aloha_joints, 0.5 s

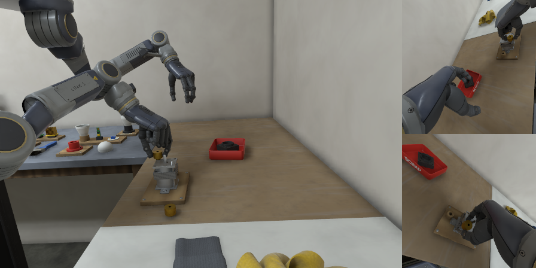R joints -33 42 -54 78 -1 -93 71, 360 210 98, 0 0 -100, 98 20 -1, 13, tips 15 27 124, 17 66 126, 7 44 64, -10 42 57, -22 41 51. L joints 107 56 -60 92 85 -95 -52, 321 500 206, 0 0 -100, -88 48 0, 74, tips 15 -2 124, 24 -92 126, 6 -91 126, -10 -40 66, -21 -39 59. Torso joints 628. Base. Camera 692 -389 326, -31 91 -26, 95 30 -6
[1.859, 0.980, -1.051, 1.614, 1.485, -1.651, -0.910, 0.77, 0.015, -0.002, 0.124, 0.024, -0.092, 0.126, 0.006, -0.091, 0.126, -0.010, -0.040, 0.066, -0.021, -0.039, 0.059, -0.581, 0.741, -0.939, 1.362, -0.025, -1.620, 1.233, 0.14, 0.015, 0.027, 0.124, 0.017, 0.066, 0.126, 0.007, 0.044, 0.064, -0.010, 0.042, 0.057, -0.022, 0.041, 0.051, 0.628, 0.000, 0.000, 0.000]

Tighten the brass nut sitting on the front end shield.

[1.858, 0.981, -1.050, 1.610, 1.486, -1.652, -0.912, 0.77, 0.015, -0.002, 0.124, 0.024, -0.092, 0.126, 0.006, -0.092, 0.126, -0.010, -0.040, 0.066, -0.021, -0.039, 0.059, -0.206, 0.768, -1.083, 1.425, 0.665, -1.152, 0.032, 0.18, 0.015, 0.025, 0.124, 0.016, 0.069, 0.126, 0.007, 0.043, 0.072, -0.010, 0.041, 0.063, -0.021, 0.039, 0.056, 0.628, 0.000, 0.000, 0.000]
